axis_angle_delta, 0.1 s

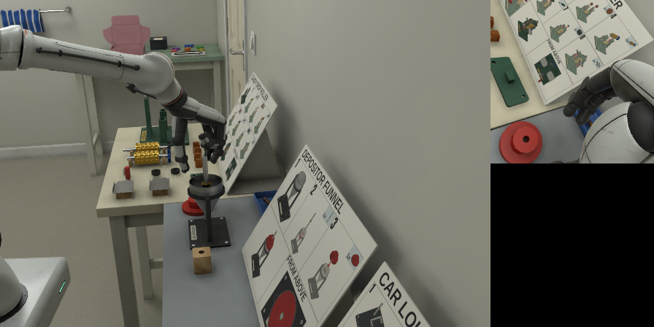R 513 321 162, 0 -1 -100, 70 71 -1, 66, tips 21 23 177, 34 110 178, 9 110 178, -14 57 93, -30 55 85. Base. Camera 607 -901 675, 2 92 -40, 100 -3 -2

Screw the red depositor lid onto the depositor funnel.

position: -0.7 2.4 -3.1; rotation: 0.10 0.11 0.99 4.6; gripper: 6.6; thumb: 0.0 0.0 0.0; index: 0.0 0.0 0.0; ring: 0.0 0.0 0.0; little: 0.1 0.0 0.0
base: 0.0 0.0 0.0
